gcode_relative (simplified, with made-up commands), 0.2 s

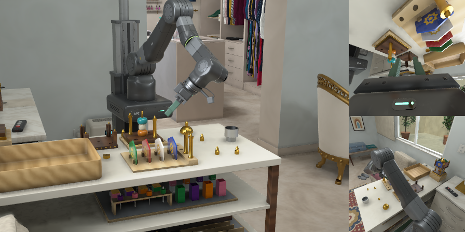R 623 -110 159, -41 -51 -76, 78 -63 0, 34. Base. Camera 2105 -822 564, -87 43 -25, 44 90 0

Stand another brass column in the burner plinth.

G91 G1 X38.8 Y4.6 Z-3.6 A11.5 B-9.3 C-10.4 S33.9
